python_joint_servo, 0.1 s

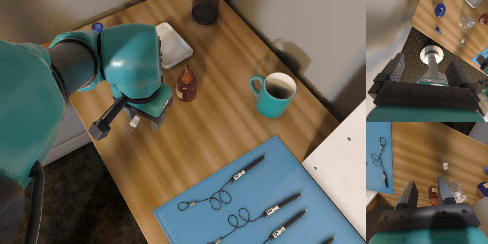R joints -18 42 102 -28 45 33, 633 -103 166, 2 0 -100, -12 99 -1, 46. L joints -12 35 75 -20 75 18, 694 243 357, 0 0 -100, 0 -100 0, 94. Camera 420 -332 731, 38 25 -89, 58 -81 2
right.servo_j([-0.321, 0.737, 1.778, -0.491, 0.788, 0.571])
right.gripper.move(0.046)
left.servo_j([-0.201, 0.618, 1.309, -0.355, 1.303, 0.310])
left.gripper.move(0.094)

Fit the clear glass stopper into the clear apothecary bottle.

right.servo_j([-0.351, 0.808, 1.801, -0.535, 0.706, 0.627])
